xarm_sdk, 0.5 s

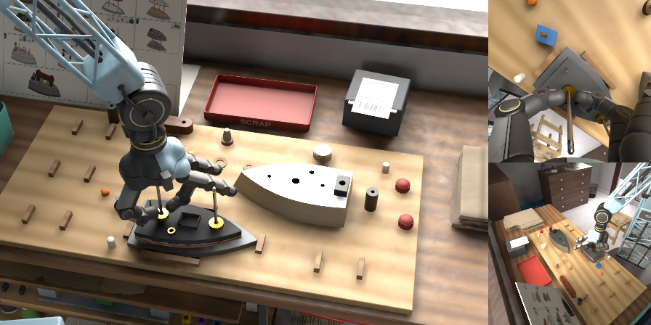R 511 -233 63, 1 -3 -100, 42 -91 4, 14, tips 0 -19 157, 30 127 154, 0 18 161, -30 126 155. Base. Camera -401 -324 1088, 71 -5 -71, -8 -100 -2
arm.set_servo_cartesian([511.2, -233.4, 62.6, 178.0, 0.1, 24.8])
arm.set_gripper_position(80)
arm.move_thumb(0.0, -19.3, 156.7)
arm.move_index(30.3, 127.4, 154.4)
arm.move_middle(0.0, 18.3, 160.7)
arm.move_ring(-30.3, 126.3, 155.3)
base.move(0.0, 0.0, 0.0)

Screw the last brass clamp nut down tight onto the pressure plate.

arm.set_servo_cartesian([513.6, -232.4, 65.1, 177.5, 0.1, 80.2])
arm.set_gripper_position(89)
arm.move_thumb(0.0, -20.1, 158.1)
arm.move_index(30.3, 128.3, 153.5)
arm.move_middle(0.0, 18.1, 160.8)
arm.move_ring(-30.3, 125.5, 156.1)
